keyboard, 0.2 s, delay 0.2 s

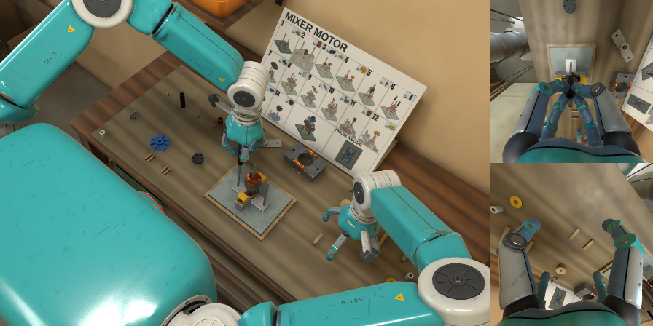R 280 914 406, 1 100 1, -71 0 71, 114, tips 0 -64 123, 64 0 123, 0 64 123, -64 0 123. L 41 842 579, -1 100 -1, -9 1 100, 8, tips 0 10 122, 12 0 122, 0 -11 122, -9 0 123. Base. Camera 1034, 5 84 54, 100 -6 0

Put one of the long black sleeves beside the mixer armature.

L> f15 x8
